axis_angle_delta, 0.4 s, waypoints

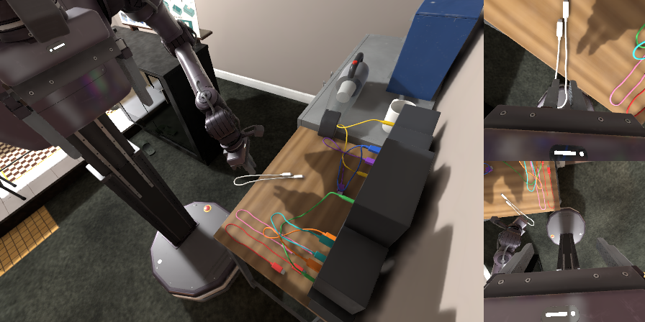R 308 -5 495, 0 0 -100, 0 -100 0, 110. L 294 259 72, 25 16 -96, 54 -84 0, 17. Base. Camera 627 -61 676, -49 41 -77, 77 61 -16

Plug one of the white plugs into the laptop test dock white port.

right position: 0.1 0.0 0.0; rotation: 0.02 -1.00 0.03 0.1
left position: 0.5 0.4 -0.1; rotation: 0.47 -0.58 -0.67 1.0
base: 0.0 0.0 0.0
